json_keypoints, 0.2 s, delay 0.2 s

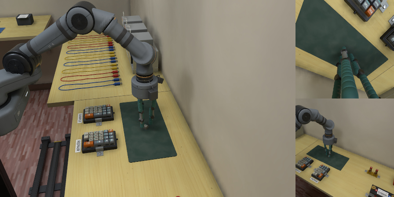R 616 -2 34, -1 0 -100, -99 17 1, 30. Base. Camera 486 -831 687, 14 83 -54, 98 -17 -1
{"arm": {"points": [616.9, -1.6, 153.7, 640.8, -6.4, 33.6, 591.6, 2.1, 33.8]}, "base": [0.0, 0.0, 0.000]}

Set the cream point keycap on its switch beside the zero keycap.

{"arm": {"points": [618.4, -1.5, 153.7, 643.4, -5.9, 33.8, 594.1, 2.5, 33.6]}}
